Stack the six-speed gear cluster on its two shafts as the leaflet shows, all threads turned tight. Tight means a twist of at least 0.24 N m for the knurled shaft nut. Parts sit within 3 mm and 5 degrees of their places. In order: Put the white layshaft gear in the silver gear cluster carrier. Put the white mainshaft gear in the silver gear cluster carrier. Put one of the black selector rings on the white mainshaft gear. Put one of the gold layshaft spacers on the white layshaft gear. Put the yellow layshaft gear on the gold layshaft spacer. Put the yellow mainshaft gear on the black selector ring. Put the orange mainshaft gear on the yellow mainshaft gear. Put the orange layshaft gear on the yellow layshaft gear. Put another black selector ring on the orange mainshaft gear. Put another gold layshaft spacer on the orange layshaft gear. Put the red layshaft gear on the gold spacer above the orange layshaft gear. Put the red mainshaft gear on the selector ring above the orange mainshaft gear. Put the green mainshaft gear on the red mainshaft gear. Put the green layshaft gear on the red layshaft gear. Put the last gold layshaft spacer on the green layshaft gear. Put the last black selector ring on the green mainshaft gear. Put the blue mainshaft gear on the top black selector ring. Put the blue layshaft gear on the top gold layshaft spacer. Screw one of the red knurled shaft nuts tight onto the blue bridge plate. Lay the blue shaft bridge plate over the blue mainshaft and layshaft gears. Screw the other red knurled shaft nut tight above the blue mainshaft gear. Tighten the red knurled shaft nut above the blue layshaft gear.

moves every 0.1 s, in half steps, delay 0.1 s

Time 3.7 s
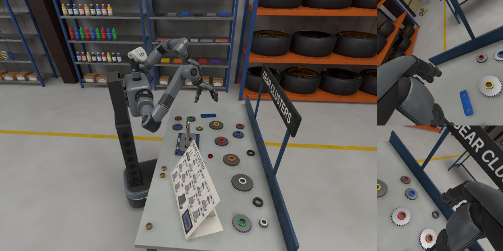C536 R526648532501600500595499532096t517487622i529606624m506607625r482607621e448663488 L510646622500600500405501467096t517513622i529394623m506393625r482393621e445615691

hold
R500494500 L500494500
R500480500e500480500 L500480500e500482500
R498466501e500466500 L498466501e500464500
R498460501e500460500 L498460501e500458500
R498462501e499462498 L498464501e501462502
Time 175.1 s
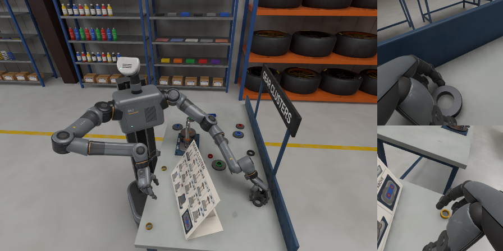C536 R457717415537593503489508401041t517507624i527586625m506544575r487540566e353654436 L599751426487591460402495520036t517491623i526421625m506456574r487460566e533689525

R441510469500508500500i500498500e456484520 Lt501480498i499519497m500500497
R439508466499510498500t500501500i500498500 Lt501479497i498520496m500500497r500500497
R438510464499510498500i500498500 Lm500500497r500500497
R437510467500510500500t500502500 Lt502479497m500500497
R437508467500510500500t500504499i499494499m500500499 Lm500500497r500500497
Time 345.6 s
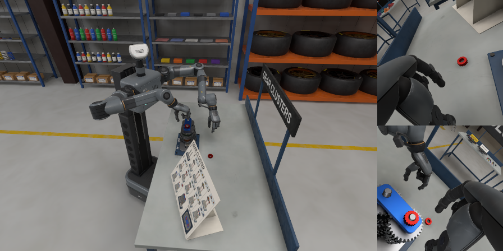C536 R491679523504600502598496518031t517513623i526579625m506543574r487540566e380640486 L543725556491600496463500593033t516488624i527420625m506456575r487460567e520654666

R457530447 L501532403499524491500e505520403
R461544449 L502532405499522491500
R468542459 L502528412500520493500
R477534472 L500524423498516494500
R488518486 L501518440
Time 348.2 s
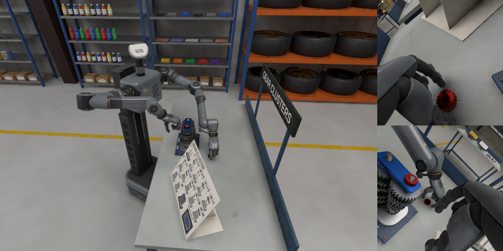C536 R478689508504600501598496518031t517514623i526579625m506543574r487540566e363633494 L541750515499600498488502599033t517488623i527421625m506456575r487460567e513673620

L498500501t500495500
Lt500495500i499505500
Lt500496500i499506500
Lt500496500i499506500
Lt500496500i499506500
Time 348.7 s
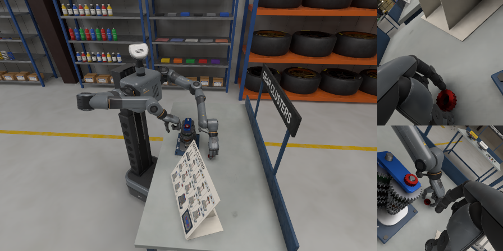C536 R478689508504600501598496518031t517514623i526579625m506543574r487540566e363633494 L540750515499600498488502599024t517483623i526429625m506456575r487460567e513673621

Lt500496500i499506500
Lt500496500i499506500
Lt500499500i500503499
Lt501491499i499509497m500500498r500500498
Lt502484497i499515495m500500497r500500497
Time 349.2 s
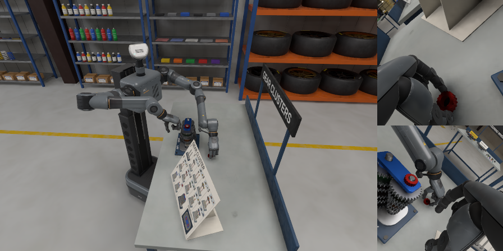C536 R478689508504600501598496518031t517514623i526579625m506543574r487540566e363633494 L540750515499600498488502599020t516481624i525434625m506456575r487460567e513673621

Lt502479495i498519493
Lm500500497r500500497
Lt503479495i499519493m500500497r500500497
Li498520493m500500497r500500497
Lm500500497r500500497
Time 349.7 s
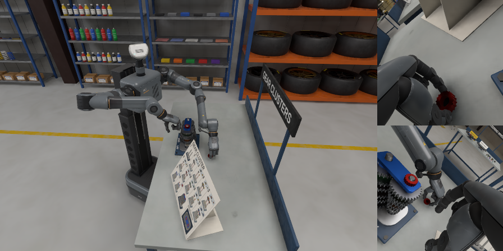C536 R478689508504600501598496518031t517514623i526579625m506543574r487540566e363633494 L540750515499600498488502599017t515479623i525435625m506456570r487460562e513673621

hold
Lm500500497r500500497
L500498500
L500482500m500500497r500499498
L498462501
L494440509500496500500
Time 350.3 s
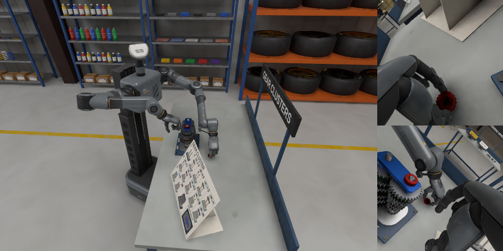C536 R478689508504600502598496518031t517514623i526579625m506543574r487540566e363633494 L540749515499600498489502599017t515479623i525435625m506456566r487459558e514672621

L488420515500490500500m500499498r500499499
L486408522500478500500e523440542
L481406525500468500500e519436543
L479406526501462502500
L477406527501462502500
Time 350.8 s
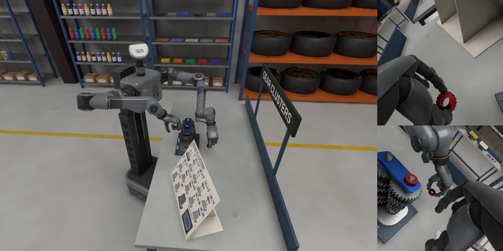C536 R478689508504600502598496518031t517514623i526579625m506543574r487540566e363632494 L537727520500600498473502596018t515479623i525435625m506455563r487458557e519658631

L475410531501462502500
L473410535500462500500t505480496r500499500
L466416542503462501500e498448530
L459426551503462501500
L451436559501462502500
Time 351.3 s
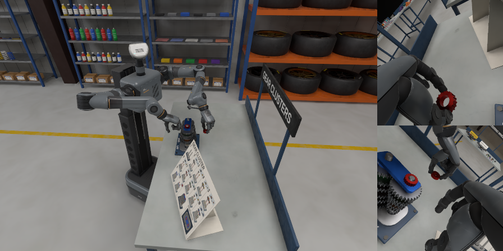C536 R478689508504600502598496518031t517514623i526579625m506543574r487540566e363633494 L530703529501600497441503580018t516479623i525435625m506455563r486457557e521646641

L445448565501462502500
L442464572503462501500
L442474575503464501500e493470526
L441486573504466502500e494474523
L443494569504468502500e494480516
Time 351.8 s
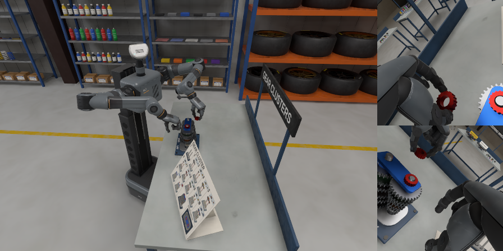C536 R478689508504600502598496518031t517514623i526579625m506543574r487540566e363633494 L515690548502600497416503554018t516479624i525435625m506455563r486457557e519637651

L452498558504478502500
L466500542503490501500
L482502524
hold
hold
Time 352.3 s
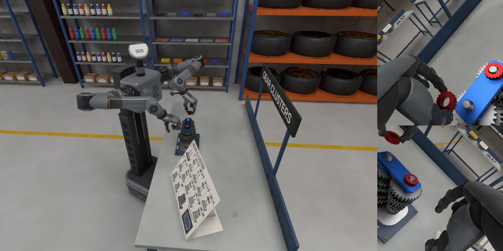C536 R478689508504600502598496518031t517514623i526579625m506543574r487540566e363633494 L504689561502600498408503540018t516479624i525435625m506455563r486457557e518634656

L502500499501500502500
L499500498
L493500490
L488502482
L487506480499500503500
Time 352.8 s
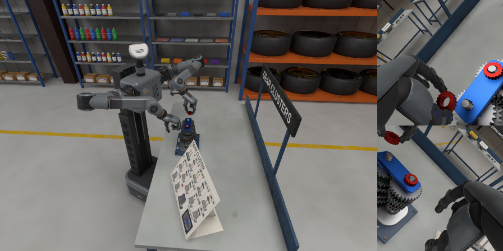C536 R478689508504600501598496518031t517514623i526579625m506543574r487540566e363633494 L503689560501600499408502540018t516479624i525435625m506455563r486457557e518634654

L489514483
L493520490
L497526495
L499528498
L498528501
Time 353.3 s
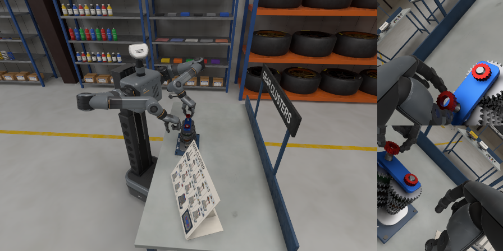C536 R478689508504600501598496518031t517514623i526579625m506543574r487540566e363633494 L501693557500600499408501540018t516479624i525435625m506455563r486457557e519636649

L498524501
L500516500499502498500e501500502
L500508500500516500500
L499502498500530500500
L501502497498536501500t505478495i498519493
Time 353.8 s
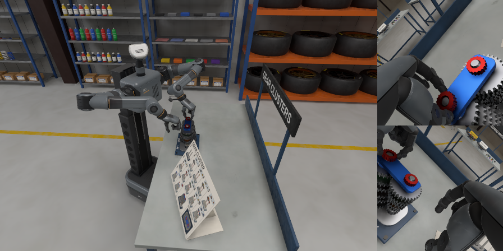C536 R478689508504600501598496518031t517514623i526579625m506543574r487540566e363633494 L501698557501600499410501544018t516480624i525435625m506455563r486457557e520638650

L501502497498536501500
L501502497500536500500
L499502496500538500500
L499502496500538500500
L499500496498536501500
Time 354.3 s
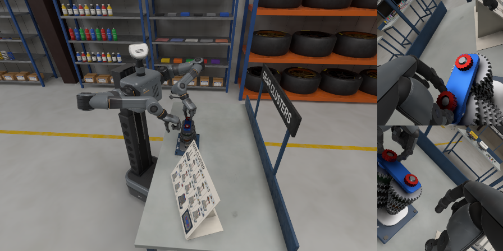C536 R478689508504600501598496518031t517514623i526579625m506543574r487540566e363633494 L501698556500600498430501572018t517480624i525436625m506455563r486457557e519640659

L499500496498536501500e494496528
L498500497500534500500
L498500497500522500500
hold
hold
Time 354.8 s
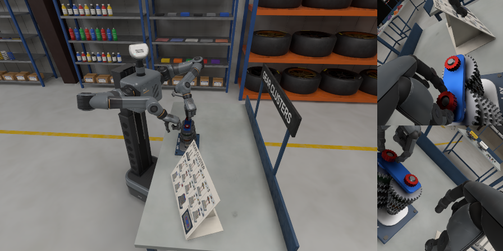C536 R478689508504600501598496518031t517514623i526579625m506543574r487540566e363633494 L501698556499600498455501589018t517480624i525436625m506455563r486457557e518639665

hold
Le506528501
Le509556499
Le510570501
Le509576499
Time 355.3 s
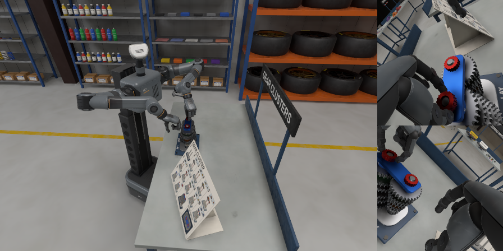C536 R478689508504600501598496518031t517514623i526579625m506543574r487540566e363633494 L501698556499600498455501589018t517480624i525436625m506455563r486457557e519645665

L498502497500500500500e504574492
Le500578493
Le496584491
Le492582488
L499500498e487584484
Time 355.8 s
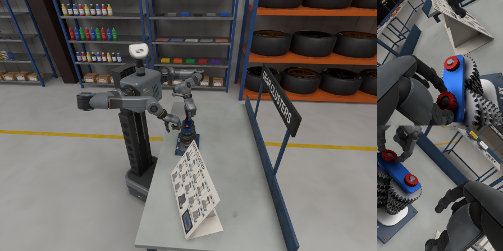C536 R478689508504600501598496518031t517514623i526579625m506543574r487540566e363633494 L501699556499600498455501589018t517480624i525436625m506455563r486457557e520665664

Lt503479495e481588479
L498500497e475588473
Le470586469
Lt503484497i499514496e467578469
Lt502495499i500505499
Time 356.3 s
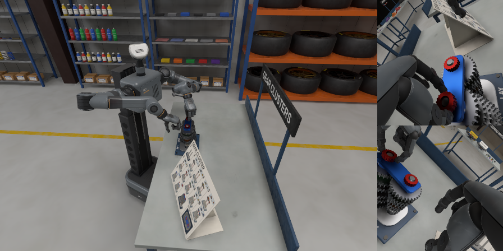C536 R478689508504600501598496518031t517514623i526579625m506543574r487540566e363633494 L501699556499600498455501589018t516480624i525436625m506455563r486457557e514688658

L499498498t501501500i500499500e492516491
Lt501501500i500499500
Lt500501500i500498500
L500500500t500501500i500498500
L499502503t501504500i501493500m500500502r500501501
L496502515508500502500t501510500i501487500m500500506r500501505
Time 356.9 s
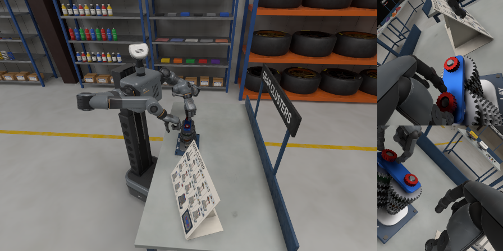C536 R478689508504600501598496518031t517514623i526579625m506543574r487540566e363633494 L501698555499600498455501589023t515483624i525433625m506455563r486457557e511694655

L487502528514500503500t501507500m500502507r500503507
L473502525t501502500m500501508r500502507
L460502519504500499500t500498500i500498500r500501505
L464500529i500503500m500499504e491518504
L480498542500502500500t500498500i499506500e452572496
